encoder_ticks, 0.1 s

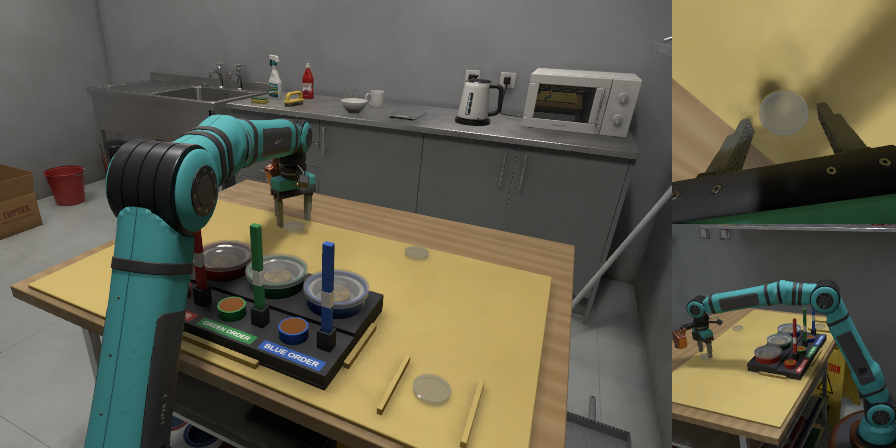R joints -7 21 79 0 80 -49, 859 103 39, 0 0 -100, -83 55 0, 74. Camera -148 -383 527, 86 31 -41, 35 -94 2
1964,2284,2951,2046,2955,1490,74

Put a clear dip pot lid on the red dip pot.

1965,2286,2965,2046,2938,1490,74
